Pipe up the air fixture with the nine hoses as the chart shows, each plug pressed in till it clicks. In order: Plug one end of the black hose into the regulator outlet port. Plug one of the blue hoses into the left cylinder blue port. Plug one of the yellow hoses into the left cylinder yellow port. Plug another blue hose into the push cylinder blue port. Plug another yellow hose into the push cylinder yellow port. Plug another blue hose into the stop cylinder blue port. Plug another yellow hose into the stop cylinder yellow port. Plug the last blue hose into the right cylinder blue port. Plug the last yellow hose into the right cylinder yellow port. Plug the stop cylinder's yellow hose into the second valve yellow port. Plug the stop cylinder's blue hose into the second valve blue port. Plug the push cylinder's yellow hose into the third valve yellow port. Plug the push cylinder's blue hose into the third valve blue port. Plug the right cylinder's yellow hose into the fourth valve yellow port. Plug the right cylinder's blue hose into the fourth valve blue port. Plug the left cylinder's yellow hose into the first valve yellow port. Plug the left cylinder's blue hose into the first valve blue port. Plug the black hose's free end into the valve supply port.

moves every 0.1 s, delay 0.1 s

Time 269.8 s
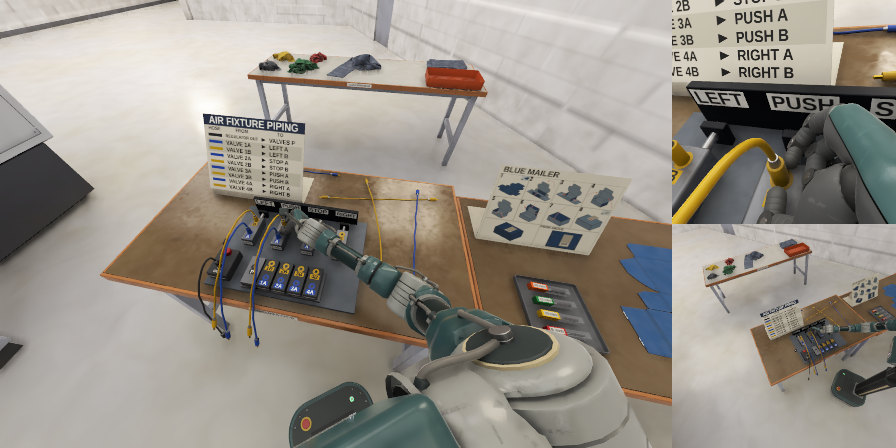C551 R450661379429569512519502598012t521527606i519566607m506543568r490540561l479538556e543623295 E477550

R528468494501500499500i499502500m500500505r500500502l500500501
R528461494501500497500t499500500i500499500r500500502e534487506
R526458494500500496500t499500500i500498500r500500502l500501501e531483509
R525458493499500494500r500500502e528482510
R527459492500501492500r500500502l500501501e526481510
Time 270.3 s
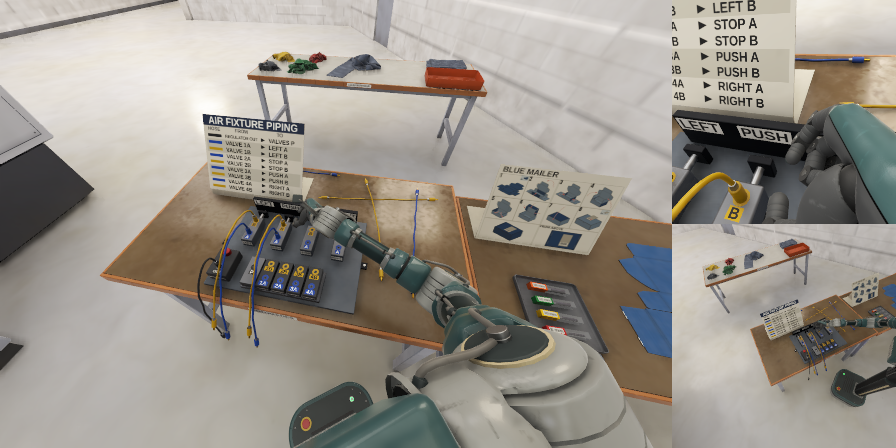C551 R464644376432572513520501598015t517526606i517569608m506543574r490540564l479538558e559619296 E477550

R530462490501501489500
R532465489501501486500l500501501
R534467487501501484500
R534467487501501484500
R534467487501501484500
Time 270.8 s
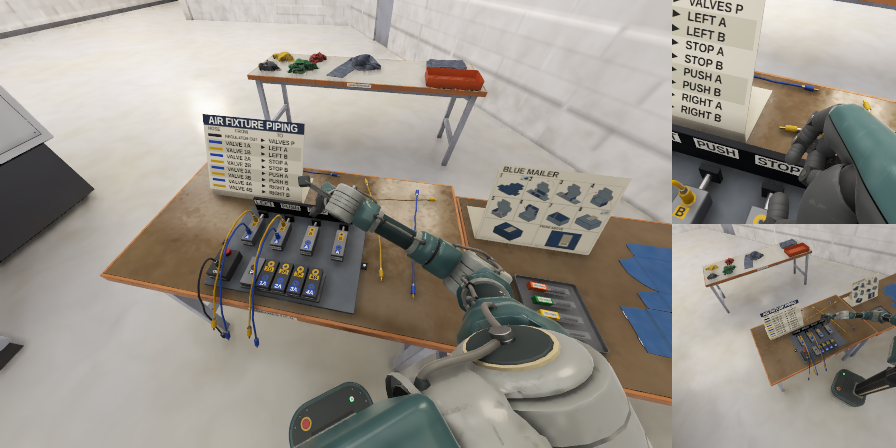C551 R483626371451586516522494597015t517526606i517568608m506543574r490540566l478539559e572608301 E477550

R534468487501501484500
R534468487501501484500
R534468487501501484500e519473507
R534468487501502484500
R534468487501502484500
